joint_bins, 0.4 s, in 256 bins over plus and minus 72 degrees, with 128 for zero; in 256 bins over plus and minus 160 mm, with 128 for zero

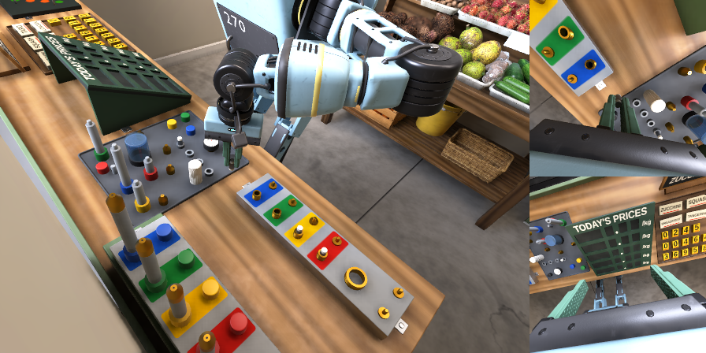R joints 139 38 -77 97 115 -114 67, 438 -193 374, 0 0 -100, 0 -100 0, 110. L joints 127 66 -108 120 92 -82 95, 420 320 97, 0 0 -100, 67 -74 0, 11. Torso joints 433. Base. Camera 739 676 575, -53 -43 -73, -72 68 12

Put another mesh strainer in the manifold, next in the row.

128 128 128 128 128 128 128 255 127 149 131 121 126 122 89 22 128 128 128 128
